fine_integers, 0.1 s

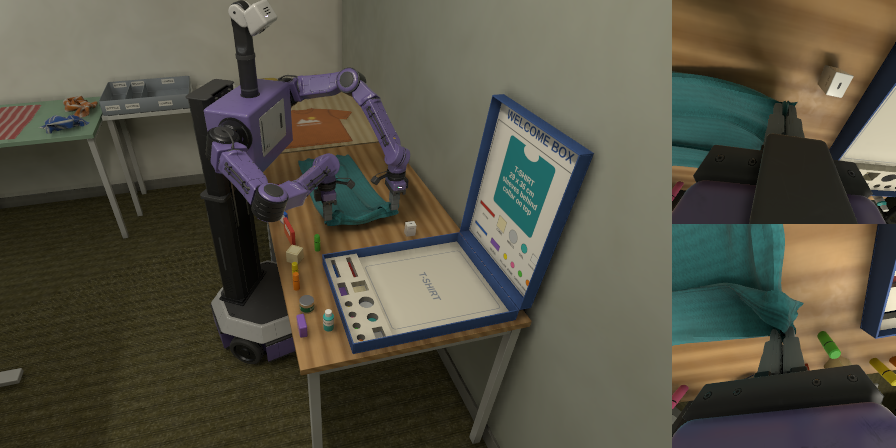R 362 -81 90, 2 -3 -100, 54 -84 3, 7. L 579 67 89, 2 -3 -100, 54 -84 3, 7. Base. Camera 832 -1353 1056, -26 76 -59, 95 32 0
36179,-8090,9016,29828,8778,204,718,57925,6665,8857,29824,8774,167,663,0,0,0

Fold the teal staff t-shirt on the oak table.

36482,-8673,12301,29643,8726,254,492,58227,6081,12240,29640,8720,217,455,3,0,-2
